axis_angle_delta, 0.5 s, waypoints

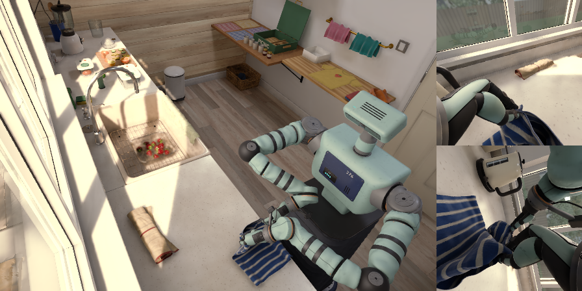R 380 -51 1047, 32 -43 -84, 94 24 24, 1, tips 13 29 105, 17 42 105, 4 43 106. L 503 -36 1048, 0 -56 -83, -100 -2 1, 0, tips 12 -28 105, 17 -39 104, 4 -39 104. Base. Camera 938 397 2063, -41 -62 -67, -86 51 6

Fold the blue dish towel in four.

right position: -0.8 5.5 -0.9; rotation: -1.00 0.00 0.06 7.2; gripper: 0.0; thumb: 0.2 2.4 -1.0; index: -0.1 -1.5 -0.7; middle: 0.0 -0.8 -0.4
left position: -0.5 5.4 -0.9; rotation: -0.99 -0.11 0.04 8.8; thumb: 0.4 -2.3 -0.9; index: -0.1 1.3 -0.6; middle: 0.0 0.5 -0.3
base: 0.0 0.0 0.0
